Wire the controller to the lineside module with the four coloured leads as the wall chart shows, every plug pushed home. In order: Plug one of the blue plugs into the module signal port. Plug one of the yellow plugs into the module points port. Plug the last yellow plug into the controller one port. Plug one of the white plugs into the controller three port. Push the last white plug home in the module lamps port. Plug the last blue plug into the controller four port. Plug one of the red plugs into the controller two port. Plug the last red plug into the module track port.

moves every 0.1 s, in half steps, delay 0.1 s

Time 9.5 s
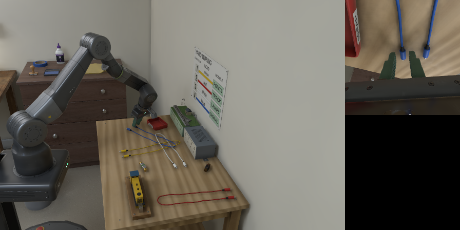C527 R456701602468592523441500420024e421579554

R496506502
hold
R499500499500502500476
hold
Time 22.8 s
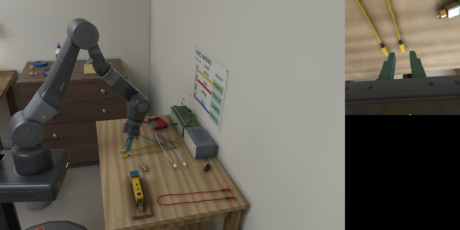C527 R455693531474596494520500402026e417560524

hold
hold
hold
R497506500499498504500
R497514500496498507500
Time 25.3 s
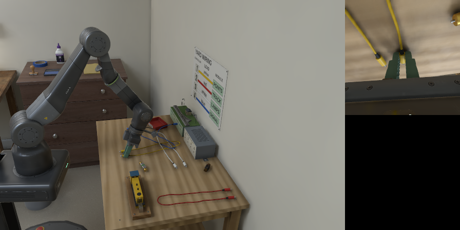C527 R452702531464593488522496402010e426568530

R502414504
R503402511500504500500
R505398515500510500500
R506396522500530500500
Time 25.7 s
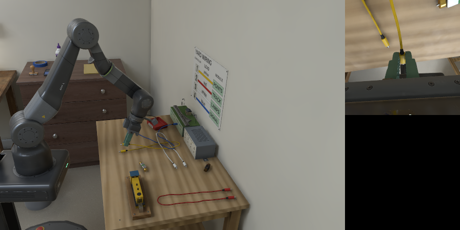C527 R453684532465593489521496402010e416559525

R511398532500550500500
R515406542500564500500
R520416552501572499500
R524428562501576499500
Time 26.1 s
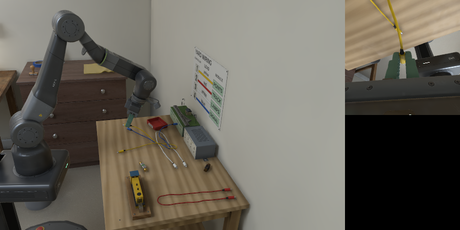C527 R455663539464593500488495401010e406552518

R529440571501576499500
R533456581501574499500
R539470587501574499500
R542484592501576499500
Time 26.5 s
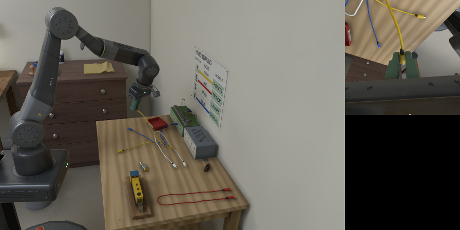C527 R462650554471594519436496423010e402550517

R544496594501576499500
R545510595503576497500
R548518595501576496500
R546526591500576497500
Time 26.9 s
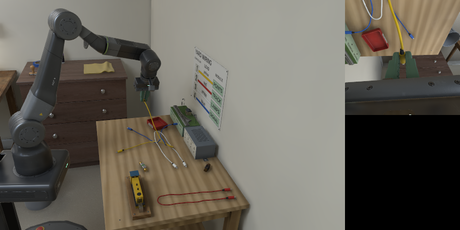C527 R472649575487594532405497469010e403552522

R548532586500576497500
R549542579501574496500
R547548572501574496500
R546554565501576496500
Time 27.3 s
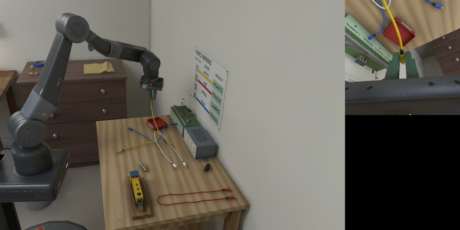C527 R482656594507594534403498525010e407557533

R544560558501576496500
R541570550501576496500
R541576541500574497500
R538584533500570497500
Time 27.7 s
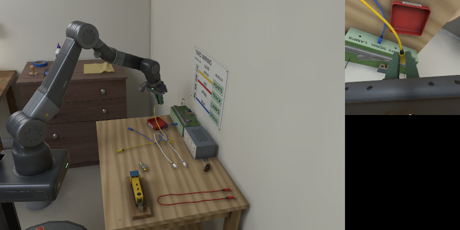C527 R492669607525594525432499573010e412567547

R535588527501564496500
R532586519501542496500
R524578512500520497500
R517560505
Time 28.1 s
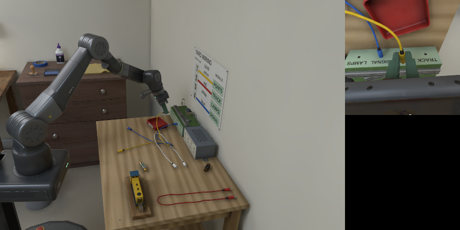C527 R500687614535593511470500595010e418582560

R509538503500502500500
R504518498
hold
hold
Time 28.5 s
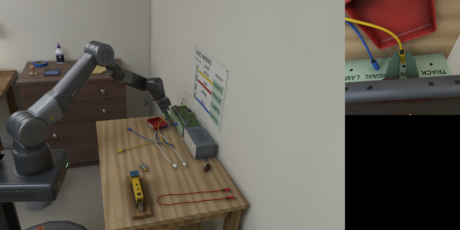C527 R503697615535593510474500596010e422589563

hold
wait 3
R501498501499500501500
R506498503499500504500
R509498503
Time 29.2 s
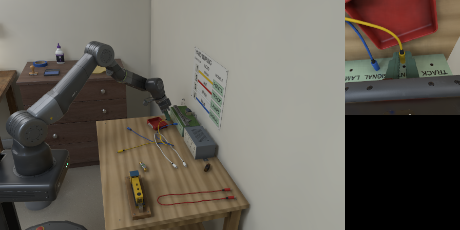C527 R503697615535593509473500596010e422590564

R510496501
R511496503
R513496501
R513498501
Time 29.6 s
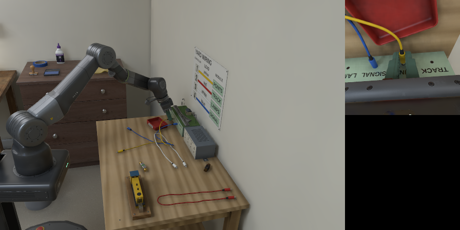C527 R506697616533594509473500596010e424592564

R514498502
R516498504
R516498504
R516498504
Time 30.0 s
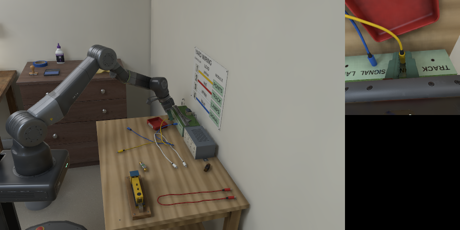C527 R507697616532594508473501596010e425594564

hold
hold
R501498499
R496498499
